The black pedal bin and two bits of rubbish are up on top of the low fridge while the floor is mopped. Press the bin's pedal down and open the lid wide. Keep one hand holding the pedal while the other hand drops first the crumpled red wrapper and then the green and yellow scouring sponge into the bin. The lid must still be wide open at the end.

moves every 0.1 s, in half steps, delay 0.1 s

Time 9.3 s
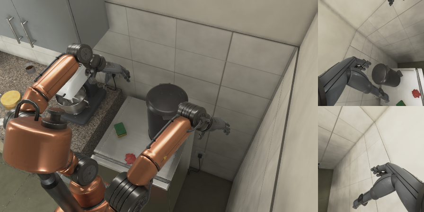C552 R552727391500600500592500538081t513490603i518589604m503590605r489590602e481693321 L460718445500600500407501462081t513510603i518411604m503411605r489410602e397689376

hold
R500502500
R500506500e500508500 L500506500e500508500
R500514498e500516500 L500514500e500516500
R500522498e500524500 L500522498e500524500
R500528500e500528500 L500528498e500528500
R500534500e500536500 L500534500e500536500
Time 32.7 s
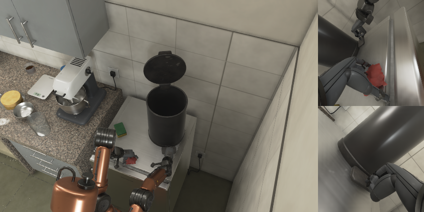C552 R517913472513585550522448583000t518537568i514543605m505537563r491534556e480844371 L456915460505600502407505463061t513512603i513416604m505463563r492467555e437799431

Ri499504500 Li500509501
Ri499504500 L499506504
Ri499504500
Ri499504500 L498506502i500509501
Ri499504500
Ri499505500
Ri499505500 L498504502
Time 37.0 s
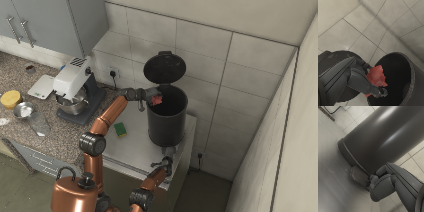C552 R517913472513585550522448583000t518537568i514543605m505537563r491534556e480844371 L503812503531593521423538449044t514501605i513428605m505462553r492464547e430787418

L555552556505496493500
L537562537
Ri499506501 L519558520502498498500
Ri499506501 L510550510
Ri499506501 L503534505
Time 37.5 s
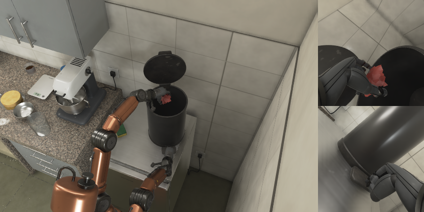C552 R517913472513586550522448583000t518537568i514543605m505537563r491534556e480844371 L512825511534591524425542448044t514501605i513428605m505462553r492464547e437793425

Ri499506501
Ri499506501
Ri499506501 L501502504
Ri499506501
Ri499506501
Ri499506501 Lt501495500i500504500
Ri499506501 Lt500499500i500501500
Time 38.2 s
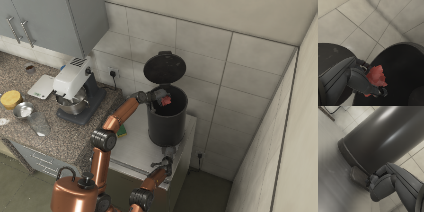C552 R517913472513586550522448583000t518537568i514543605m505537563r491534556e480844371 L512827511534591524425542448044t514501605i513428605m505462553r492464547e437794425

Ri499506501 Lt500502500i500498500
Ri499506501 Lt500504500i500496500
Ri499506501 Lt500507499i500490500m500500501r500501501
Ri499506501 Lt499506499i500488500m500501504r500501504
Ri499506501 Lt499502499m500500505r500501504
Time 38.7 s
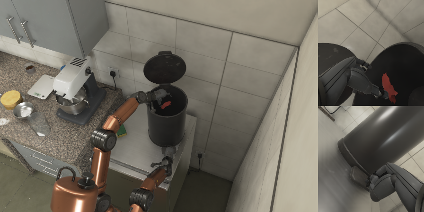C552 R517913472513586550522448583000t518537568i514543605m505537563r491534556e480844371 L512827511534591524425542448056t514508604i513417605m505462554r492465549e437794425

Ri499506501 Lt499499500m500500505r500501505
Ri499506501 Lm500500505r500501504
Ri499506501 Lm500501504r500501503
Ri499506501 Lm500501503r500500502
Ri499506501 Lr500500501
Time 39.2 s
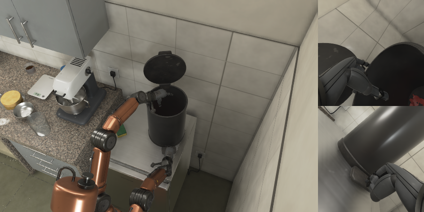C552 R517913472513586550522448583000t518537568i514543605m505537563r491534556e480844371 L512827511534591524425542448056t513508604i513414605m505463562r492466555e437794425

Ri499506501
Ri499506501
Ri499506501
Ri499506501 L501504506
Ri499506501
Ri499506501
Ri499506501
Ri499506501
Ri499506501 L503502503
Ri499506501 L501480504
Ri499506501 L497450507
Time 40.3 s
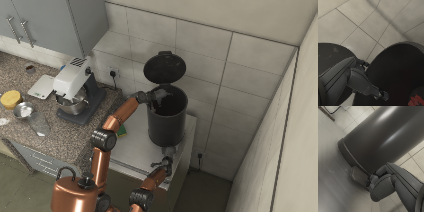C552 R517913472513586550522448583000t518537568i514543605m505537563r491534556e480844371 L512827511534591524425542448056t513508604i513414605m505463562r492466555e437794425

Ri499506501 L468446515
Ri499506501 L436460524
Ri499506501 L407482534
Ri499506501 L400504538
Ri499506501 L397524535
